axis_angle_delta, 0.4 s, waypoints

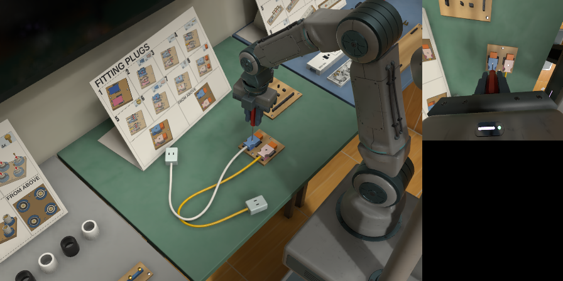R 449 -13 877, 0 0 -100, -99 -15 0, 20. Base. Camera -127 784 1932, 44 -48 -76, -75 -66 -2

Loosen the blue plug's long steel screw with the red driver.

position: 0.0 0.0 -0.1; rotation: -0.01 0.00 1.00 57.7; gripper: 1.5
base: 0.0 0.0 0.0
